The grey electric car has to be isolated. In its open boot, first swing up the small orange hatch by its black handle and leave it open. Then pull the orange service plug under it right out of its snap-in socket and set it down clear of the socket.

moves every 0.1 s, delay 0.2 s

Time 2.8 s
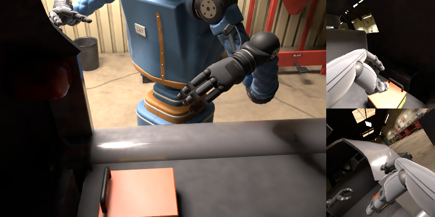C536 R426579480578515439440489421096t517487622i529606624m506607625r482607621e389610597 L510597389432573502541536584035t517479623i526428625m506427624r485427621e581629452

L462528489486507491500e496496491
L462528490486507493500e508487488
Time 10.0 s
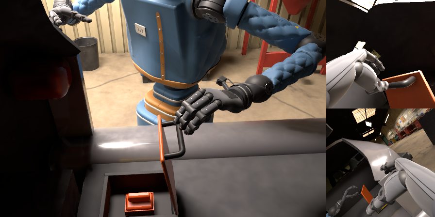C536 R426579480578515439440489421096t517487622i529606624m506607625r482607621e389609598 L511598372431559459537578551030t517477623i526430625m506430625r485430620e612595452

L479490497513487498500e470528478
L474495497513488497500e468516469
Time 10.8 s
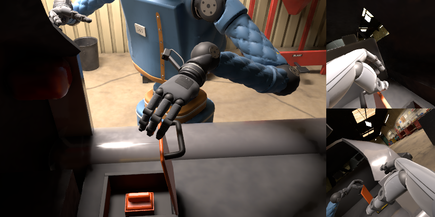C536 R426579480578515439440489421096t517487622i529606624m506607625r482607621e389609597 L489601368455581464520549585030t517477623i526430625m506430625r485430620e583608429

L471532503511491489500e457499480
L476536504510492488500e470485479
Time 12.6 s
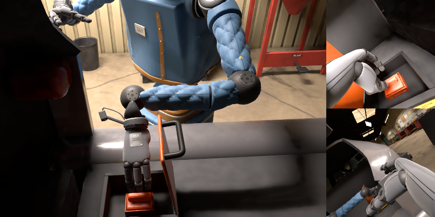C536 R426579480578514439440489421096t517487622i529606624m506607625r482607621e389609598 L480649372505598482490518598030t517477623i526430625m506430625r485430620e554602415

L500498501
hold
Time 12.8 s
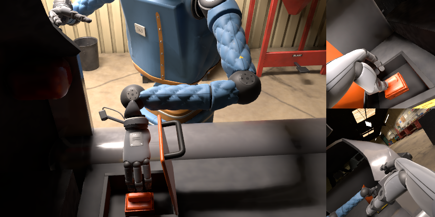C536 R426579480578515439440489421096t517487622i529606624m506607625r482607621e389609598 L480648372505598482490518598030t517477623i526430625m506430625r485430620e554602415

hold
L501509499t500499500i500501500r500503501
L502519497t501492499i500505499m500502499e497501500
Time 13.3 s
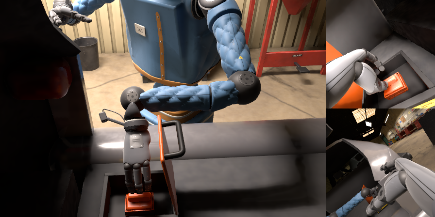C536 R426579480578515439440489421096t517487622i529606624m506607625r482607621e389609598 L481653372505598482490518598027t517475623i525432624m506431624r486432621e554602415

L501518499t501487496i499507498m500505499e495500500
L501512500500500500500t500499500i500501500m500501500e495500500
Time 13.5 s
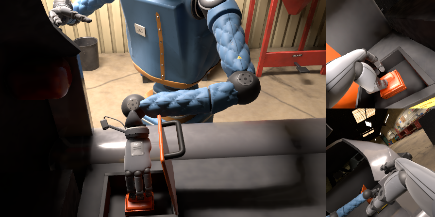C536 R426579480578515439440489421096t517487622i529606624m506607625r482607621e389610597 L481658371505598482491518598023t517472623i525433624m506432624r486432621e553602414

L501506501t499505501i500497501
Lt499509503
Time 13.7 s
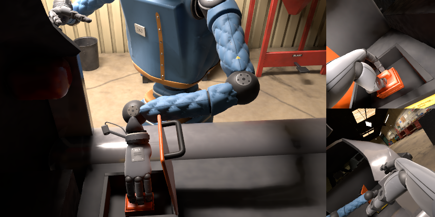C536 R426579480578514439440489421096t517487622i529606624m506607625r482607621e389609598 L481661371505598482491518598014t517466621i525437623m506435624r486433621e553602414

hold
Lt500500501i500504500m500505500r501506500
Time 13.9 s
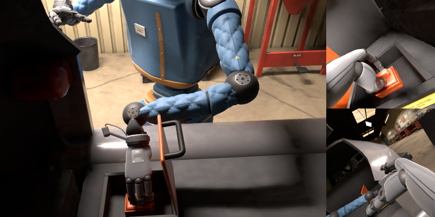C536 R426579480578514439440489421096t517487622i529606624m506607625r482607621e389609598 L481662370505598482490518598019t517469622i525433624m506433624r486433621e553602414

Lt500498500
Lt500497500m500505500r501506500
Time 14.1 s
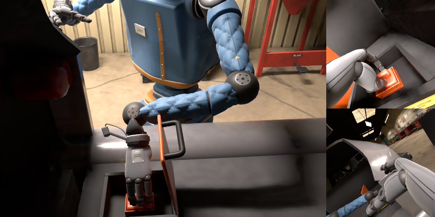C536 R426579480578514439440489421096t517487622i529606624m506607625r482607621e389609598 L481661370505598482490518598019t517469623i525434624m506434625r486434621e553602414

Li500504500m500501500r500501499
Lt500497500i500504500m500500499
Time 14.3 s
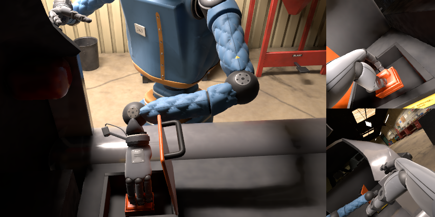C536 R426579480578514439440489421096t517487622i529606624m506607625r482607621e389609598 L481661370505598482491518598015t517468623i525437624m506437625r486436622e553602414

Lt500502500i500502500
Lt501487496i499507497m500506498r500503499
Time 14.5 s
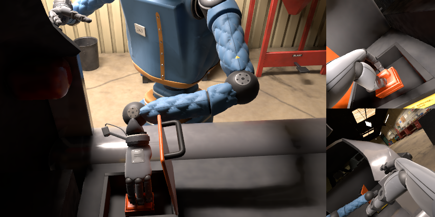C536 R426579480578514439440489421096t517487622i529606624m506607625r482607621e389609598 L481661370505598482491518598014t517468623i525438625m506436624r486436621e553602414

Lt503472489i499515494m500510497r500505498
Lt506462480i498521490m500513495r501507498
Lt506463481
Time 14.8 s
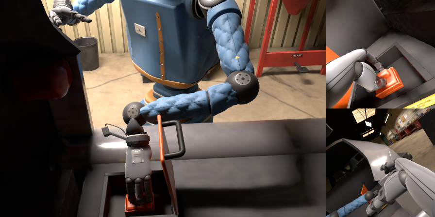C536 R426579480578514439440489421096t517487622i529606624m506607625r482607621e389609597 L481662370505598482491518598012t517467623i525439624m506438624r486436621e553602414

Li498521491m500513495
hold
L500498501
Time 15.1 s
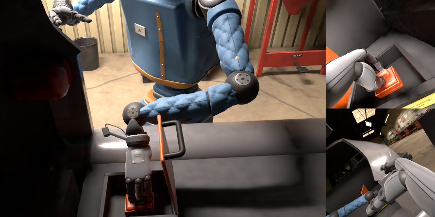C536 R426579480578514439440489421096t517487622i529606624m506607625r482607621e389609598 L481662371505598482491518598010t516465622i525439624m506438624r486436621e553602414

L500494501
L500491501e498493496
L500489501e498489495
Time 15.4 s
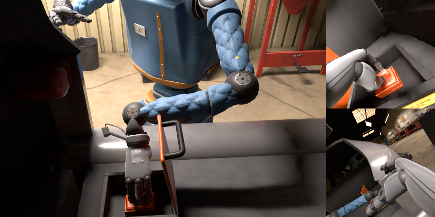C536 R426579480578515439440489421096t517487622i529606624m506607625r482607621e389609598 L481661371506598483491518598010t516465623i525439624m506438625r486436621e553602414

L500486501
L500484501
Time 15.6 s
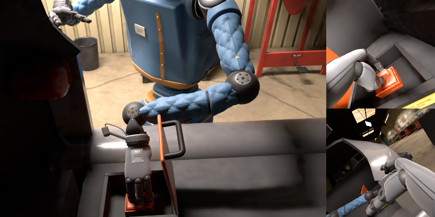C536 R425579480578515439440489421096t517487622i529606624m506607625r482607621e389609597 L481661371506598483491517598010t516465623i525439624m506438625r486436621e553600413

L500482501
L501491501
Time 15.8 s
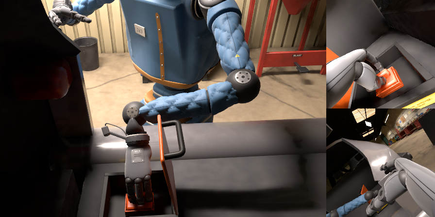C536 R426579480578515439440489421096t517487622i529606624m506607625r482607621e389609598 L481658371505598482491518598010t517465623i525439624m506438625r486437621e553598413

L500490500
L500485500
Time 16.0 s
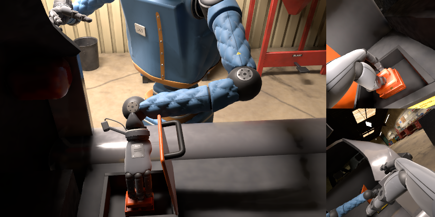C536 R426579480578515439440489421096t517487622i529606624m506607625r482607621e389609598 L481656371505598482491518598010t517465623i525439624m506439625r486438621e553598413

L500480500
L501477501
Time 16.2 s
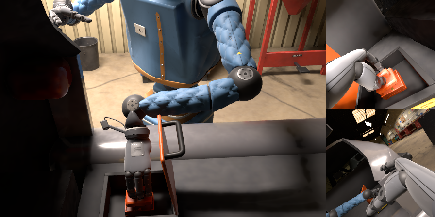C536 R426579480578514439440489421096t517487622i529606624m506607625r482607621e389609598 L481654371505598482491518598010t517465623i525439624m506439625r486438621e553597412

L500477501
L500479500
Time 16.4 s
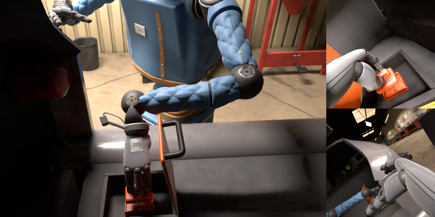C536 R426579480578514439440489421096t517487622i529606624m506607625r482607621e389609598 L481650371505598482491518598010t517465623i525439624m506439625r486438621e554595411

R501499501 L500486501
L501492500
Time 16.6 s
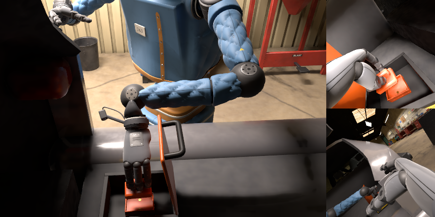C536 R426579480578514439440489421096t517487622i529606624m506607625r482607621e389609598 L481645371505598482491518598010t517465623i525439624m506439625r486438621e554593411

hold
hold
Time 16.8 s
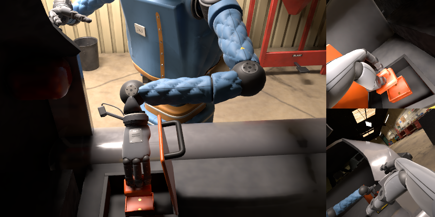C536 R426579480578515439440489421096t517487622i529606624m506607625r482607621e389609598 L481644370505598482491518598010t517465623i525439624m506439625r486438621e554593411

hold
L500496512
L500493524500499500500e496496498
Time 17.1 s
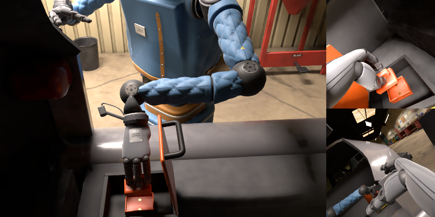C536 R426579480578515439440489421096t517487622i529606624m506607625r482607621e389609598 L481644370505598482491518598010t517465623i525439624m506439625r486438621e554593411

L499489537500498500500e493489495
L500486545500497500500e489484494
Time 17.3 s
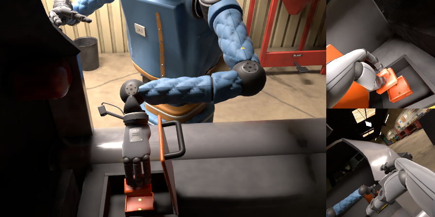C536 R426579480578515439440489421096t517487622i529606624m506607625r482607621e389609598 L481643374505598482490518598010t517465623i525439624m506439625r486438621e554592410

L504487550500497500500e487482494
L509490550500496499500e486482494
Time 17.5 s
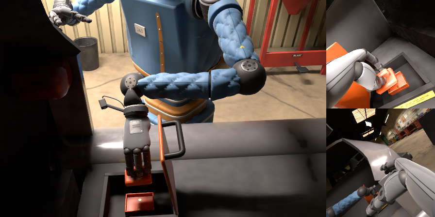C536 R426579480578515439440489421096t517487622i529606624m506607625r482607621e389609598 L480641382505598482489518598010t517465623i525439624m506439625r486438621e552589409

L517495547501494499500e488484495
L525500542501493499500t505464480i498522490e493484496
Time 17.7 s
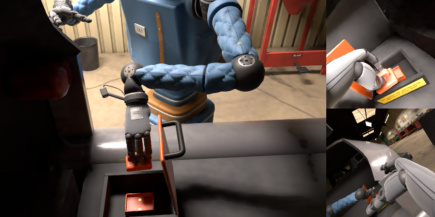C536 R426579480578514439440489421096t517487622i529606624m506607625r482607621e389609598 L481639393506598482486519597010t517465623i525439624m506439625r486438621e550585408

L534508532501492499500e501486497
L540515521500491500500e509489499
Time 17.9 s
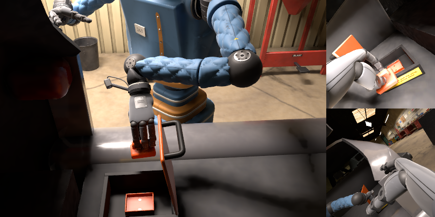C536 R426579480578514439440489421096t517487622i529606624m506607625r482607621e389609597 L487639405507598483481518596010t517465623i525439624m506439625r486438621e549582407

L543522508500490500500e515490500
L542526498501491499500e517489500
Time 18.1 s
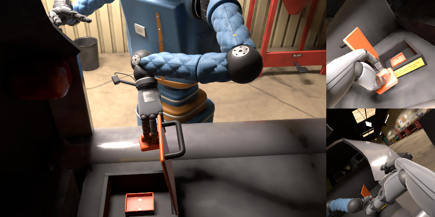C536 R426579480578514439440489421096t517487622i529606624m506607625r482607621e389609597 L493641409508598483476518595010t517465623i525439624m506439625r486438621e551579407

L539527489501492499500e522495502
L535526482500493500500e526501505
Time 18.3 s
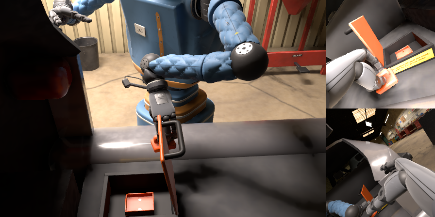C536 R426579480578514439440489421096t517487622i529606624m506607625r482607621e389609597 L502646410509598483469519593010t517465623i525439624m506439625r486438621e555577407

L531524477500494500500
L526521474500495500500
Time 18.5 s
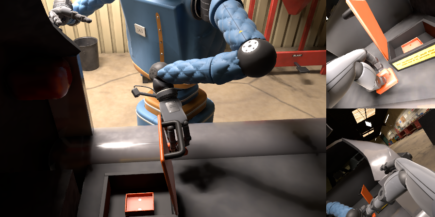C536 R426579480578514439440489421096t517487622i529606624m506607625r482607621e389609597 L510653407510598484464518592010t517465622i525439624m506439625r486438621e561577408

L521519475500497500500
L517517477500498500500
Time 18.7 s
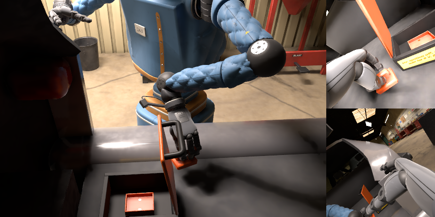C536 R426579480578515439440489421096t517487622i529606624m506607625r482607621e389609598 L517658401511598485460518590010t517465622i525439624m506439625r486438621e566578409

L512515483
L507512489
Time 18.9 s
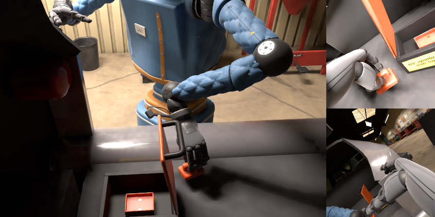C536 R426579480578515439440489421096t517487622i529606624m506607625r482607621e389609598 L522664395511598486458518589010t517465622i525439624m506439625r486438621e569578410

L503507495
L501503500
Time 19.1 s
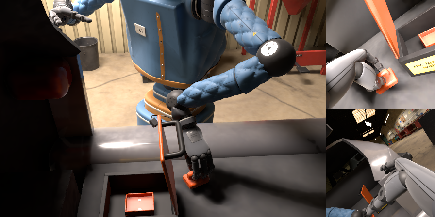C536 R426579480578515439440489421096t517487622i529606624m506607625r482607621e389609597 L523666392511598486458518589010t517465622i525439624m506439625r486438621e569579411

hold
hold
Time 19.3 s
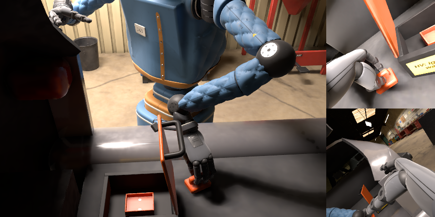C536 R426579480578515439440489421096t517487622i529606624m506607625r482607621e389609597 L524668391511598485458518589010t517465622i525439624m506439625r486438621e569579411

hold
Lt503472487i499517493m500509496r500503499
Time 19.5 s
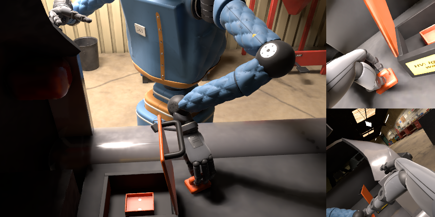C536 R426579480578515439440489421096t517487622i529606624m506607625r482607621e389609597 L524668391511598485458518589010t517465622i525439624m506439625r486438621e569579411

Lt501490497i500506498m500503499r500501500
Lt500501500i500499500m500499500r500499500
Lt500501500i500499500m500499500r500499500
